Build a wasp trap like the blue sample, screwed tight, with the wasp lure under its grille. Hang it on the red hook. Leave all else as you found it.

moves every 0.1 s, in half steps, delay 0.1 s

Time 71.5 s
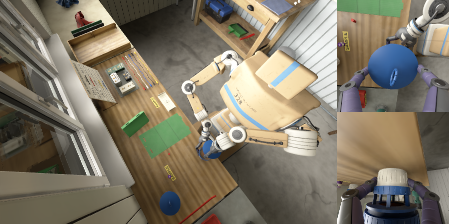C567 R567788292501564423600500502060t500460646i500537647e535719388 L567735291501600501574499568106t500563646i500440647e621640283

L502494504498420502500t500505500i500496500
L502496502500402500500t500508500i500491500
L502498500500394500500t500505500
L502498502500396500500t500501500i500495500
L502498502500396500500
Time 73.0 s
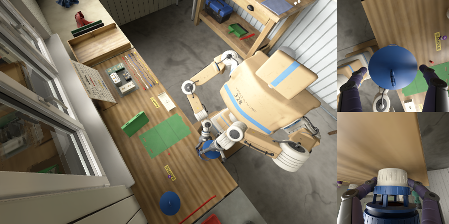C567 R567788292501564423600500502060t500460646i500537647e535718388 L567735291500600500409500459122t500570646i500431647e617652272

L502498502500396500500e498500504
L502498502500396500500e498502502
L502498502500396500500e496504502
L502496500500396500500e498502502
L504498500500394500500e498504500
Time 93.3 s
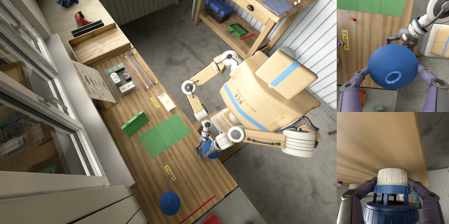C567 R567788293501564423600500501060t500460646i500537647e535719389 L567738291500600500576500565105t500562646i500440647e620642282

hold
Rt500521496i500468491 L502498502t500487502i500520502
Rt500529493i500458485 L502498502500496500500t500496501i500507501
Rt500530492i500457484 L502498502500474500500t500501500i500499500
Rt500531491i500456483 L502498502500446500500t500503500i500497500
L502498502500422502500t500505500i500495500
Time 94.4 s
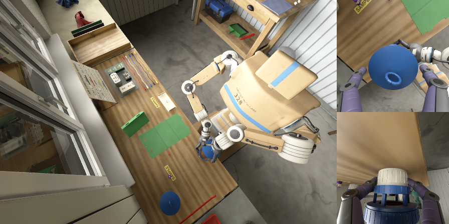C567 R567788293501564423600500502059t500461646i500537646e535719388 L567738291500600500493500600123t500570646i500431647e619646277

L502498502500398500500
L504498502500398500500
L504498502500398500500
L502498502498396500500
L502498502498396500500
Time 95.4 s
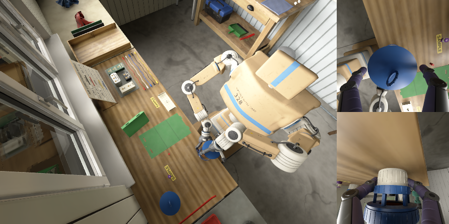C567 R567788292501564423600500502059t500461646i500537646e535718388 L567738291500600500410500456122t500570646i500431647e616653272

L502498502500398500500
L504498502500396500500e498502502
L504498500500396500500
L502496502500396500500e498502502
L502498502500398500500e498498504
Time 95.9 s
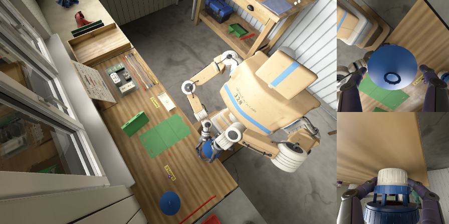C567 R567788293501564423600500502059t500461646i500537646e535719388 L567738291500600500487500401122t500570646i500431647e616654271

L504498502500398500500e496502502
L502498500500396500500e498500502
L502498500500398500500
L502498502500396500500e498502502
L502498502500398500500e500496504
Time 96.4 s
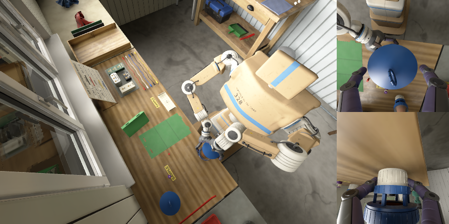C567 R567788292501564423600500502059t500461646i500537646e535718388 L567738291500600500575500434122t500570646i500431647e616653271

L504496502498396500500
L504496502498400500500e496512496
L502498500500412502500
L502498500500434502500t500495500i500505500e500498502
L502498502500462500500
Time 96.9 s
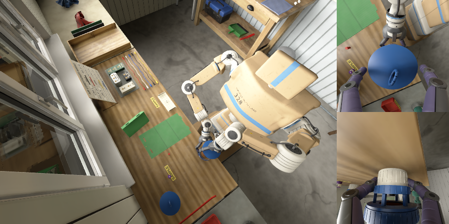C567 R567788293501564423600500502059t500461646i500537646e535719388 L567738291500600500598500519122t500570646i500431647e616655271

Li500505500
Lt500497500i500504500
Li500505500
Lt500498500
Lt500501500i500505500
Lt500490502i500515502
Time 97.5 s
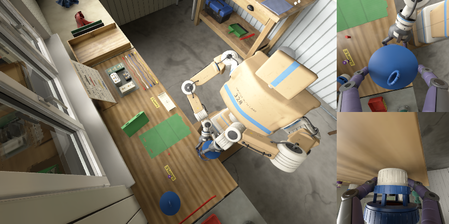C567 R567788292501564423600500502059t500461646i500537646e535718388 L567738291500600500593500535108t500564646i500439647e616654272

Lt500477502i500533500
Lt500466500i500547496
L504498500500504500500t500467500
L502498500500526500500t500466499i500548494
L502498502500554502500
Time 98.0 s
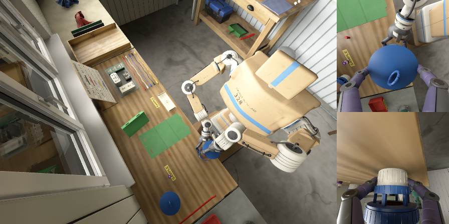C567 R567788292501564423600500502059t500461646i500537646e535718388 L567738291501600500595499532103t500561647i500442647e616654272

L502498502500582502500
L502498500500598502500e503482514
L502498502500606500500
L502498502500610500500
L502500502500608502500
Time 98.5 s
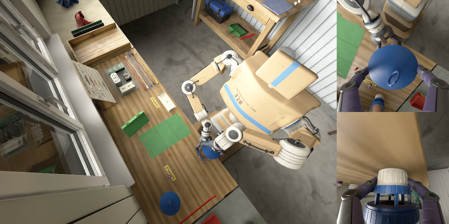C567 R567788292501564423600500501059t500461646i500537646e535718388 L567738291501600500587499451103t500561646i500442647e617650274

L502500500500606502500e506484516
L502500500500606500500
L502500502500608500500
L502500502502606500500
L502500500502608500500e498500502
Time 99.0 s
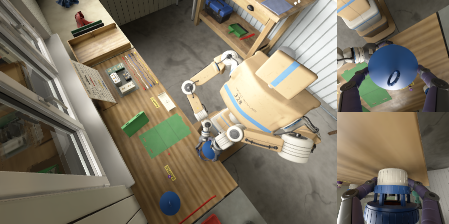C567 R567788292501564423600500501059t500461646i500537646e535719388 L567738291500600500504500400103t500561646i500442647e619645278

L504500502500608500500e496506496
L504502502500606500500
L502502502500608500500e496506498
L502502502502610500500
L502502500502610500500e496508496
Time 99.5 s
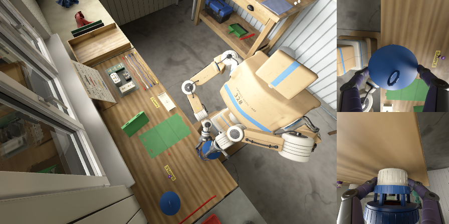C567 R567788293501564423600500501059t500461646i500537646e535719388 L567738291500600500417499445103t500561646i500442647e619644279

L504502500500606500500e493510495
L504502502500606498500
L502502502500608498500e494506503
L502504500500606498500e494512497
L504504500500608498500e494510497
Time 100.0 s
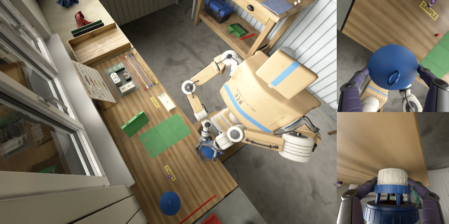C567 R567788293501564423600499501059t500461646i500537646e535719388 L566739291499600500409499542103t500561646i500442647e619644279

L504504500500606498500
L502504500500606498500e494506505
L502504500498608498500e494510499
L502504500498604500500
L502504500498592500500e492508501
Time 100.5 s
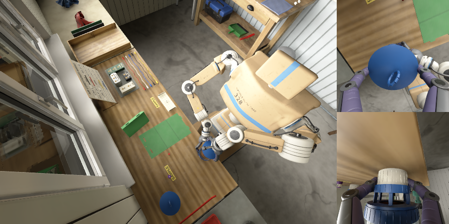C567 R567788292501564423600500501059t500461646i500537647e535719388 L567739291500600501487499599103t500561646i500442647e619645278

R502496500 L504504502498574500500
L502504500498556500500
L502504502498542498500
L502504502498538500500
L502506502498536500500
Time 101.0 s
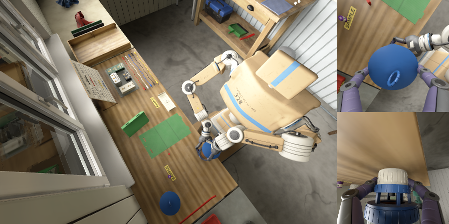C567 R567788292500564423600500500059t500462645i500537647e535719388 L566739291500600501541499591103t500561646i500442647e619644279

Rt500529492 L504506500498536500500
L504506502498536500500
L504506502498524500500
hold
L502506500
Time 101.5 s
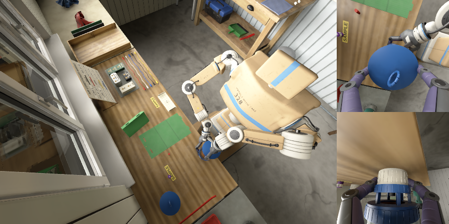C567 R567788292500564423600500500059t500462645i500537647e535719388 L567739291500600500562500578103t500561646i500442647e619643281

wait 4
R504496500
hold
hold
L504506502498516502500
L504506502500528502500
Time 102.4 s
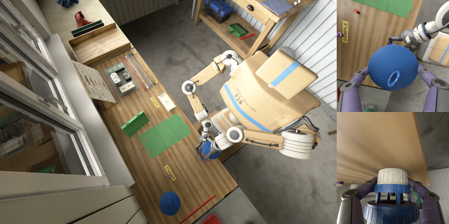C567 R567788292500564423600500500059t500462645i500537647e535719388 L567739291500600500563499578103t500561646i500442647e619643281

L502506502500522500500
L502506502498512500500
hold
hold
L502506502500498502500t500469500i500545495
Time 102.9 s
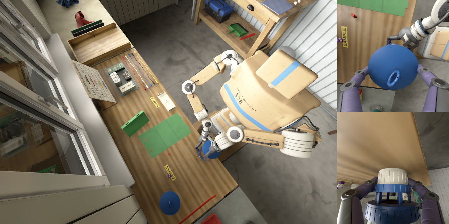C567 R567788292499564423600500499059t500462645i500538647e535719388 L567739291501600500570500572103t500561646i500442647e619643281

L502506502500490502500t500477501i500533499
L502504502498492502500t500492501i500511501
Rt500528493i500454482 Lt500501500i500499500
L502502502t500503500i500497500
L502500500t500504500i500495500
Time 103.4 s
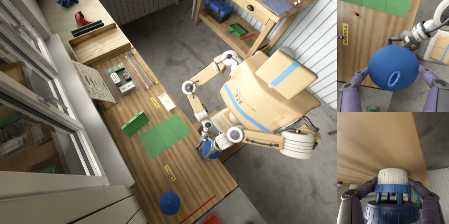C567 R567788292501564423600499501059t500462645i500537647e535719388 L567739291500600500565500576106t500564645i500441646e619643281

L502496500t500510501i500484500
L504494502500498500500t500508501i500486500
L504494502500484500500i500491500
L502496502500466500500t500502500
L502498502500440500500
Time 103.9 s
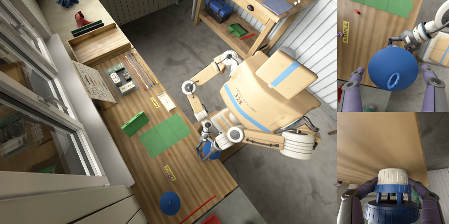C567 R567788292501564423600500502059t500462645i500537647e535718388 L567739291500600500559500581126t500574646i500425647e620643281

L502498500500418500500
L502498500500406500500
L502498502500402500500
L502498502500402500500
L502498502498402500500
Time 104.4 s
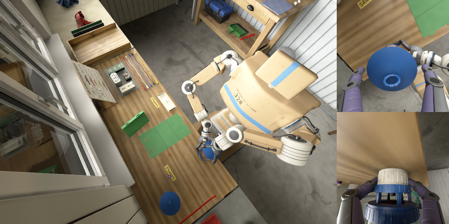C567 R567788292501564423600500502059t500462645i500537647e535718388 L567739291500600500483499598126t500575646i500426647e619647276

L502498502500402500500
L502496502502404498500
L502498500507406493500
L504498500515410490500
L504498500523414492500
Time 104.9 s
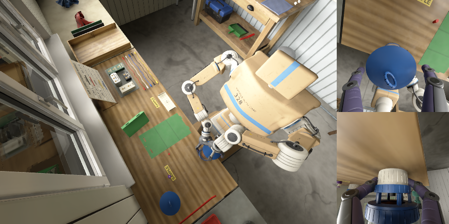C567 R567788292501564423600500502059t500462645i500537647e535718388 L567739291502600505411500546126t500575646i500426647e617652272

L506500497529416493500
L506500495534414498500
L508500497535414504500
L508500499535416510500
L508500499532418515500e580558417
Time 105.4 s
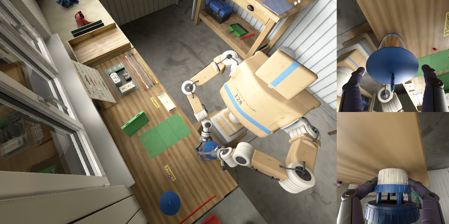C567 R567788292501564423600500502059t500462645i500537647e535718388 L567739291488594532405499468126t500575646i500426647e625664253

L508500501530416519500e583556431
L508498503527416523500t500495500i500505500e577548448
L509500505521418526500t500493502i500509503
L507500507517420528500t500496500i500504500
L503498506513438525500t500494502i500511503
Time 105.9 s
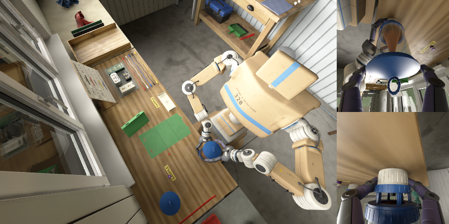C567 R568788292501564424600500502059t500462645i500537647e535718388 L568740290444578526456499410122t500570647i500431648e646677236

L502498504506460517500t500499499i500500499
L502498504503480508500t500498499i500501499
Lt500499498
Lt500497499i500501498
L500498502498500500500t500496500i500502499
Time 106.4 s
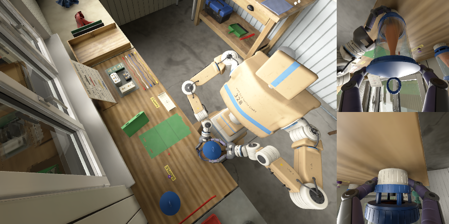C567 R567788292501564423600500502059t500462645i500537647e535718388 L568740290431571514481500402115t500566646i500435648e645679236

Lt500496500i500503499
L500496504t500496500i500504500
Li500505500
Lt500497501i500508502
Lt500487502i500522502
Lt500477502i500535501
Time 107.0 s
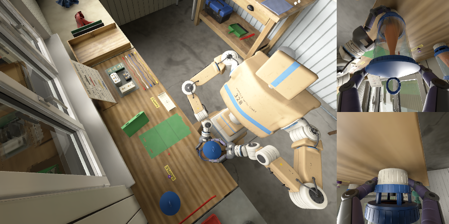C567 R567788292501564423600500502059t500462645i500537647e535718388 L568740290430571513481500402107t500563646i500439647e644679236

Lt500475502i500536500
Lt500473501i500537499
hold
hold
Lt500474500
hold
hold
L500496504
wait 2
Rt500521496i500464488 L502496504
R500496504t500507499i500487498
Rt500499500i500501500
R500494504t500497500i500503500
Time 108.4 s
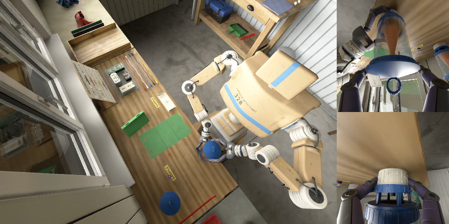C567 R567787292501564423600500502060t500461645i500538647e535718388 L568739291430571513481500402103t500561646i500441647e644679236

R501492510t500496500i500505500
R500488518t500484500i500517499
R500482534t500475499i500525499 L500494504
R501474548t500483500i500520499 L500488504
R498466561t500490500i500510500 L500476504
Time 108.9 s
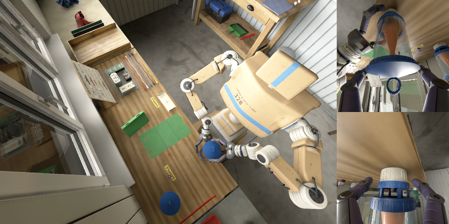C567 R567785298501564423600500502100t500441646i500557647e533717392 L568739291431571513481500402103t500561646i500441647e644679236

R493460567498500500500 L502462500
R479448565496500500500e468462564 L501448492500496500500
R464436556494500499500t500501500 L500436482500490500500
R451426547492500499500t500501500 L498430464500484500500
R440416544490500501500 L496428446500478500500
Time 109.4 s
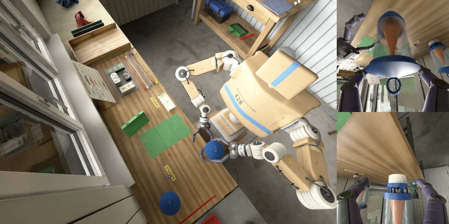C567 R561771314501562421600500501110t500436646i500563647e525709408 L568727287430571510486500401103t500561646i500441647e646671237

R438414541490500501500 L496428438500476500500
R436414539490502499500 L495426434498474500500e525456509
R437412537488502499500 L495424430498472500500
R439412530488500499500e509450571 L495424432500470498500
R439410512488500501500e509450547 L495424430500470500500e516452520
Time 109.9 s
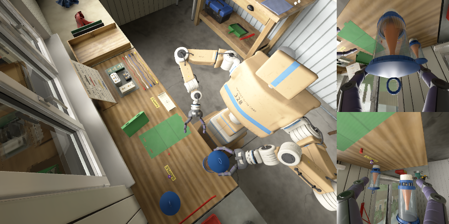C567 R543748324500553415600500500110t500437646i500563647e522694431 L566708269430571493510500401103t500561646i500441647e654659238

R445414490490502501500 L495428432498472500500e517444526
R449412469490502499500 L495430434498474500500e513448529
R455414454490500499500 L496436442500476500500e509452531
R474426444488500501500 L499450456500482500500e503464526
R500440438488502501500 L501466472498488500500e500476518
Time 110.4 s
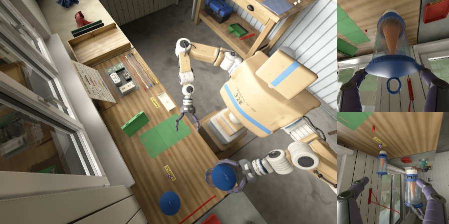C567 R529724317500545410600500500110t500437646i500563647e523682436 L564690251434571477534500406103t500561646i500441647e659646245

R533464430488502501500 L503484488498494500500e497488510
R561484425488502501500 Le496496504
R573496426490502501500
R573498430490502499500
R555498448492502499500
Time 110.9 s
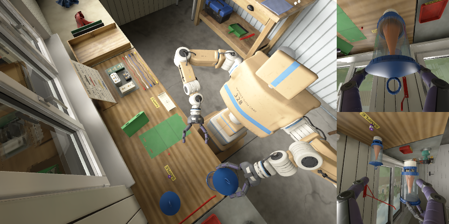C567 R541718297499536407600500499110t500437646i500563647e521681417 L564687248435571474537500407103t500561646i500441647e659643248

R535498470494502501500
R519496488
hold
hold
R500498504
hold
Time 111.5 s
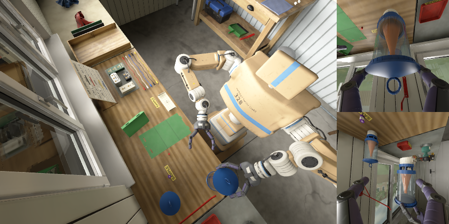C567 R548718291497532405600500497110t500437646i500563647e522684407 L564687248435571474537500407103t500561646i500441647e659643248

hold
R500498504
hold
R500498504
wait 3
L494486499
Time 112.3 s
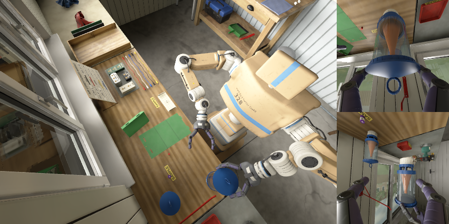C567 R547718291498532405600500497110t500437646i500563647e522684407 L564687248435571474537500407103t500561646i500441647e659643248

L485476491
L476464486
L470454483
L468452481t500474501i500536498
L466452479
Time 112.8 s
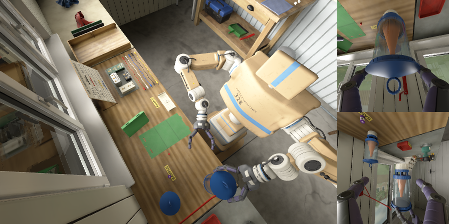C567 R547718291498532405600500497110t500437646i500563647e522684407 L558679244435572474537500407103t500561646i500441647e655641251

L468462481
L470472483
L474484483
L478492484
L481496488
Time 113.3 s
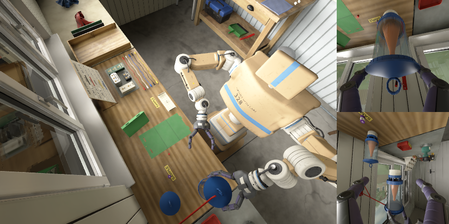C567 R547718291498532405600500497110t500437646i500563647e522684407 L549672238435572474537500407103t500561646i500441647e647638256

L483498492
L485500491
L487504491
L489508493
L489508495
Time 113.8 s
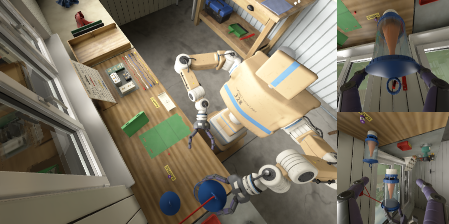C567 R547718291498532405600500497110t500437646i500563647e522684407 L544674235435571474537500407103t500561646i500441647e642639258

L489506493
L487504491
L483502490
L481500490
L487498491
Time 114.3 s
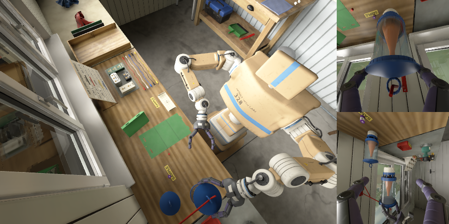C567 R547718291498532405600500497110t500437646i500563647e522684407 L540676232435571474537500407103t500561646i500441647e637641259

L491496495
hold
hold
hold
hold
